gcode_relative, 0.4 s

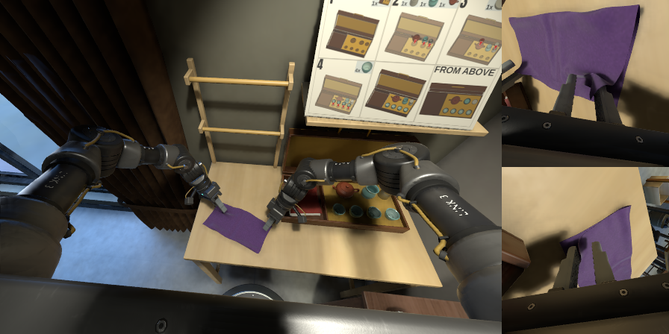R 411 -38 31, -35 40 -85, -78 38 50, 20. L 469 157 32, -30 -51 -81, 48 65 -59, 26. Base. Head 5 52. Camera 126 6 758, 62 5 -78, 8 -100 0

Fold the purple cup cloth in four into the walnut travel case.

T1 G91 G1 X7.8 Y-7.1 Z15.6 A-1.3 B-2.8 C0.0 S19.8
T2 G91 G1 X12.9 Y7.7 Z15.4 A1.0 B-0.4 C0.7 S25.8
